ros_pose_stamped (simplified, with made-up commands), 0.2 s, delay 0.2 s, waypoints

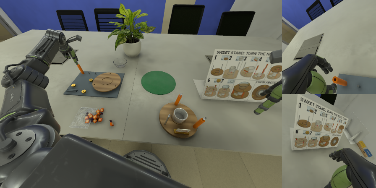R 426 -319 230, 0 0 -100, 86 -50 0, 96, tips 15 -12 123, 21 106 124, 4 106 125, -13 107 122, -28 104 102. L 525 702 123, -1 0 -100, -62 -78 0, 33, tips 15 -23 124, 23 -70 126, 6 -71 125, -10 -41 66, -22 -39 59. Base. Head 20 50. Camera 93 27 510, 60 22 -77, 34 -94 0
right_pose: {position: {x: 0.4257, y: -0.3186, z: 0.2300}, orientation: {x: -0.867, y: -0.498, z: 0.002, w: 0.002}}
right_gripper: {position: 0.0960}
right_thumb: {thumb_x: 0.0150, thumb_y: -0.0120, thumb_z: 0.1231}
right_index: {index_x: 0.0211, index_y: 0.1057, index_z: 0.1242}
right_middle: {middle_x: 0.0040, middle_y: 0.1063, middle_z: 0.1253}
right_ring: {ring_x: -0.0125, ring_y: 0.1067, ring_z: 0.1216}
right_little: {little_x: -0.0281, little_y: 0.1044, little_z: 0.1022}
left_pose: {position: {x: 0.5248, y: 0.7022, z: 0.1230}, orientation: {x: 0.944, y: -0.329, z: -0.005, w: 0.001}}
left_gripper: {position: 0.0329}
left_thumb: {thumb_x: 0.0152, thumb_y: -0.0230, thumb_z: 0.1243}
left_index: {index_x: 0.0233, index_y: -0.0704, index_z: 0.1256}
left_middle: {middle_x: 0.0063, middle_y: -0.0714, middle_z: 0.1253}
left_ring: {ring_x: -0.0101, ring_y: -0.0405, ring_z: 0.0656}
left_little: {little_x: -0.0217, little_y: -0.0395, little_z: 0.0593}
base: {forward: 0.0000, left: 0.0000, turn_left: 0.000}
head: {pan: 0.351, tilt: 0.879}

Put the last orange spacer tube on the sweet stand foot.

right_pose: {position: {x: 0.4250, y: -0.3173, z: 0.2308}, orientation: {x: -0.866, y: -0.500, z: 0.003, w: 0.005}}
right_thumb: {thumb_x: 0.0149, thumb_y: -0.0120, thumb_z: 0.1231}
left_pose: {position: {x: 0.5223, y: 0.7022, z: 0.0923}, orientation: {x: 0.944, y: -0.329, z: -0.005, w: 0.001}}
left_gripper: {position: 0.0316}
left_thumb: {thumb_x: 0.0153, thumb_y: -0.0242, thumb_z: 0.1238}
left_index: {index_x: 0.0233, index_y: -0.0707, index_z: 0.1255}
left_middle: {middle_x: 0.0063, middle_y: -0.0696, middle_z: 0.1249}
left_ring: {ring_x: -0.0101, ring_y: -0.0400, ring_z: 0.0660}
left_little: {little_x: -0.0211, little_y: -0.0395, little_z: 0.0584}
base: {forward: 0.0002, left: 0.0001, turn_left: 0.000}
head: {pan: 0.351, tilt: 0.873}
